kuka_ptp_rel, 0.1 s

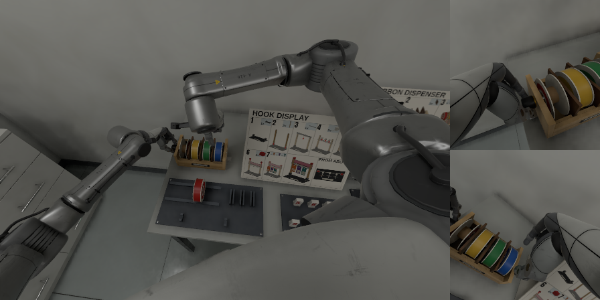R joints 69 48 -74 116 -135 101 -73, 543 -156 186, -4 -6 -100, 87 -49 -1, 31, tips 13 18 134, 17 83 136, 7 47 80, -11 43 71. L joints 39 25 -51 86 50 -48 31, 658 -5 54, -21 -37 -91, -87 49 0, 10, tips 16 -33 134, 16 -69 135, 7 -49 68, -11 -47 60. Torso joints 882. Base. Head -23 54. Camera 125 -29 712, 53 -22 -82, -39 -92 0

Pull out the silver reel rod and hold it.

R: PTP_REL {A1 0.09, A2 -0.39, A3 -0.03, A4 -0.50, A5 -0.03, A6 -0.04, A7 -0.10}
R: GRIP(31.7)
L: PTP_REL {A1 0.20, A2 0.57, A3 0.23, A4 -0.35, A5 1.15, A6 0.19, A7 -0.95}
L: GRIP(0.0)
L: SET_index({index_x 0.4, index_y 0.4, index_z -1.1})
